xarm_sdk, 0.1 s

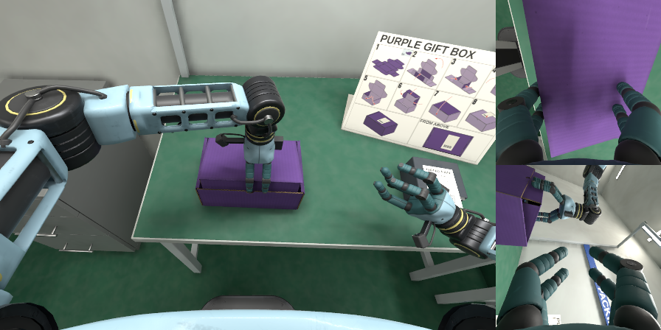R 374 -299 203, 46 82 34, -38 -17 91, 29, tips 19 -22 131, 19 23 131, -19 24 131, -19 -23 131. L 443 -25 128, 2 0 -100, 100 -4 2, 100, tips 19 62 130, 19 -54 132, -19 -54 132, -19 61 130. Base. Head 0 57. Camera 124 -2 640, 54 0 -84, 0 -100 0
right.set_servo_cartesian([374.1, -299.1, 203.2, 69.3, 13.3, 146.0])
right.set_gripper_position(219)
right.move_thumb(18.6, -22.0, 130.7)
right.move_index(18.6, 23.0, 131.0)
right.move_middle(-18.6, 23.7, 130.9)
right.move_ring(-18.6, -23.2, 131.0)
left.set_servo_cartesian([443.4, -25.3, 128.1, 179.0, 0.0, 88.0])
left.set_gripper_position(761)
left.move_thumb(18.7, 61.7, 130.0)
left.move_index(18.6, -54.5, 131.7)
left.move_middle(-18.6, -54.4, 131.7)
left.move_ring(-18.6, 61.5, 129.6)
base.move(0.0, 0.0, 0.0)
head.move(0.1, 57.1)

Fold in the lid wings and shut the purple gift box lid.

right.set_servo_cartesian([358.9, -325.3, 198.5, 68.7, -15.1, 146.6])
right.set_gripper_position(119)
right.move_thumb(18.6, -17.9, 129.6)
right.move_index(18.6, 15.6, 129.1)
right.move_middle(-18.6, 16.2, 128.9)
right.move_ring(-18.6, -16.2, 129.0)
left.set_servo_cartesian([438.6, -24.3, 121.3, 181.0, -0.1, 87.8])
left.set_gripper_position(541)
left.move_thumb(18.7, 45.8, 132.9)
left.move_index(18.6, -38.4, 133.2)
left.move_middle(-18.6, -37.9, 133.2)
left.move_ring(-18.6, 39.6, 133.6)
base.move(-0.1, 0.0, 0.0)
